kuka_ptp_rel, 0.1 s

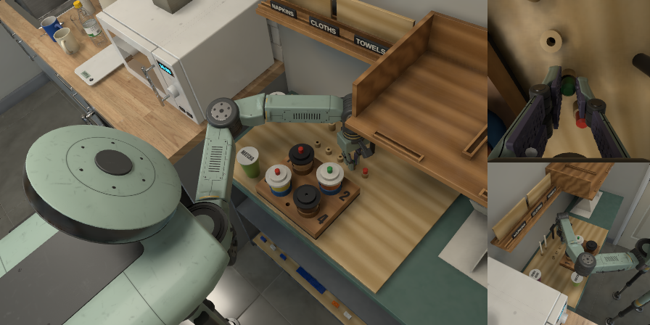R joints -47 103 93 98 77 85 60, 749 -23 51, 0 0 -100, 94 -34 0, 14. Torso joints 601. Base. Camera 153 -484 1128, 27 55 -79, 72 -66 -21

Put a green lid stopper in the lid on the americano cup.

PTP_REL {A1 -0.03, A2 0.28, A3 -0.32, A4 -0.09, A5 -0.32, A6 0.30, A7 0.07}
GRIP(11.3)
